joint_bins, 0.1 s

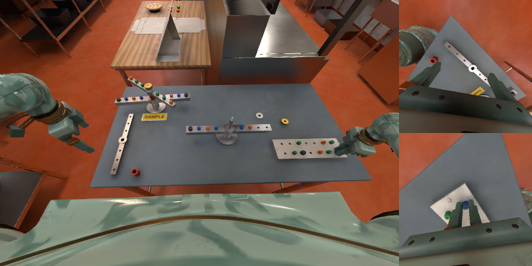R joints 14 57 -6 56 87 -92 -68, 338 -650 29, 0 -1 -100, -94 35 0, 16. L joints 34 77 -40 118 110 -105 9, 353 394 187, 0 -2 -100, 87 50 0, 110. Torso joints 445. Base. Camera 102 -2 617, 51 -1 -86, -3 -100 0

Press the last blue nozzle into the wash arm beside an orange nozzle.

128 128 128 128 128 128 128 0 128 128 128 128 128 128 128 255 128 128 128 128
